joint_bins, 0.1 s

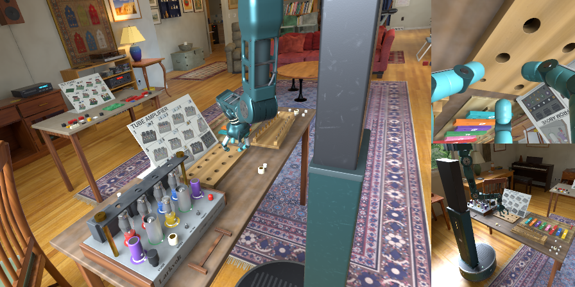R joints 40 0 87 -22 -91 -37, 328 -251 93, 39 -24 -89, 92 9 38, 43, tips 0 -30 152, 26 15 152, -26 15 153. Torso joints 842. Base. Camera -170 627 627, 50 -74 -45, -86 -50 -12

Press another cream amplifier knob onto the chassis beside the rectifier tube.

134 125 126 117 130 101 74 128 128 128 128 128 128 128 128 128 128 128 128 128
